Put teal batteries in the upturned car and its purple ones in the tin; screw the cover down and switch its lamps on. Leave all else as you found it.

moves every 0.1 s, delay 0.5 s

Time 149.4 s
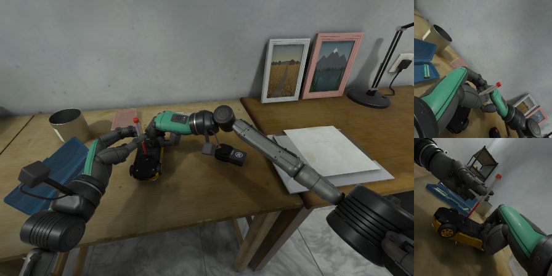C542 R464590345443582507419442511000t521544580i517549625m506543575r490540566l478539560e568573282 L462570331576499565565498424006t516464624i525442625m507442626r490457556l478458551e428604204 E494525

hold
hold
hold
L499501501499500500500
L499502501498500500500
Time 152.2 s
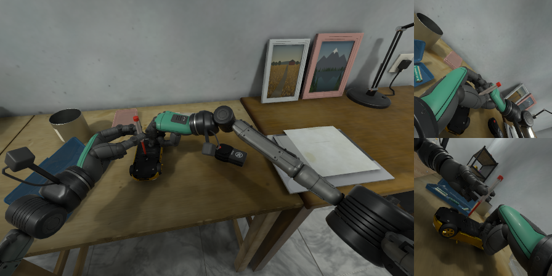C542 R464591345443582507419442511000t521544580i517551625m506543575r490540566l478539560e568573282 L461570332586500551551495414006t516464624i524442626m507442625r490457556l478458551e407596210 E494525

hold
hold
L500499500501500500500
L500499499503500500500
L499500498504500500500
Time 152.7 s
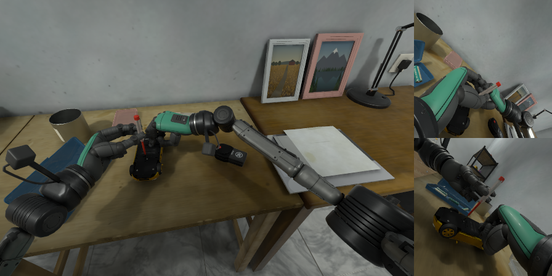C542 R464591345443582507419442511000t521544580i517551625m506543575r490540566l478539560e568573282 L461570332586500552551495414006t516464624i524442626m506442625r490457556l478458551e407596211 E494525

L499501497505500499500
L499500498504500499500
Ri500500499
hold
hold
hold
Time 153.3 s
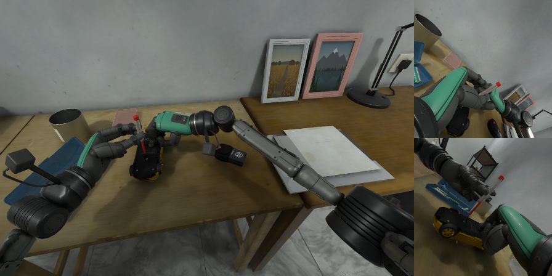C542 R464591345443582507419442511000t521544580i517551625m506543575r490540566l478539560e568573282 L461570332586498551551498414006t516464624i524442626m506442625r490457556l478458551e407596210 E494525

Lt500486495m500507497
L500500501
hold
hold
Ri500499499 L500501501
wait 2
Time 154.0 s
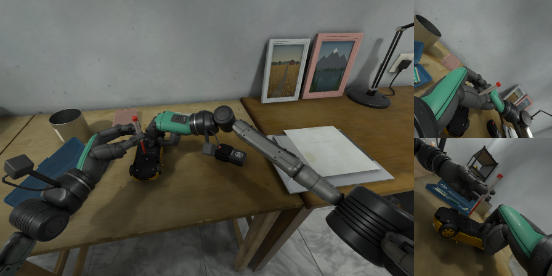C542 R464591345443582507419442511000t521544580i517551625m506543575r490540566l478539560e568573282 L461570331586496551551500414006t515464624i524442626m506442625r490457556l478458551e407596209 E494525

L500500500498500499500
L500500500497499499500
hold
hold
hold
L501500500
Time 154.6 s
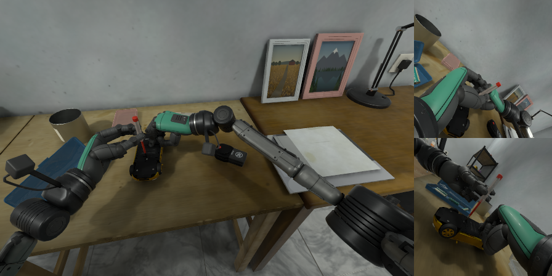C542 R463590345443582507419442511000t521544580i517550625m506543575r490540566l478539560e568573282 L461570332586496551551500414006t515464624i524442626m506442625r490457556l478458551e407596209 E494525

Ri500500499
hold
L500500500
hold
hold
hold
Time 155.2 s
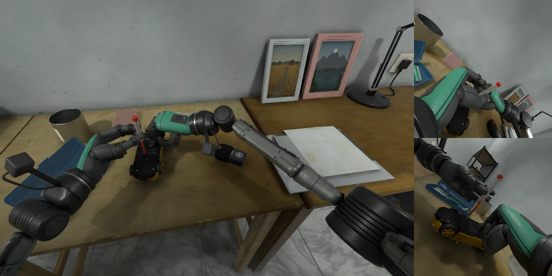C542 R463590345443582507419442511000t521544580i517550625m506543575r490540566l478539560e568573282 L461570332585496552552497415006t515464624i524442626m506442625r490457556l478458551e409597209 E494525

hold
hold
L500501500
L500502500
hold
Ri500501500 L500502501
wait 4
